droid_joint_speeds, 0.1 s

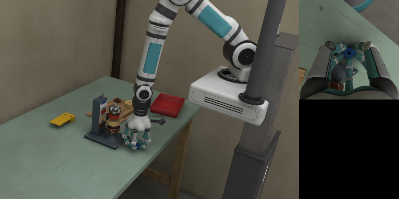R joints -39 48 126 -1 6 -32, 348 236 15, 0 0 -100, 30 95 0, 32, tips 0 -24 147, 23 -7 146, 14 19 146, -14 20 147, -23 -7 146. Torso joints 788. Camera -269 1315 789, 43 -80 -41, -85 -52 12

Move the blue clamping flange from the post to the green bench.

[0.00, 0.00, 0.00, -0.01, 0.00, 0.10, 0.89, 0.000, -0.031, 0.015, 0.040, -0.005, 0.015, 0.015, 0.035, 0.015, -0.015, 0.040, 0.015, -0.040, -0.015, 0.015, 0.000]
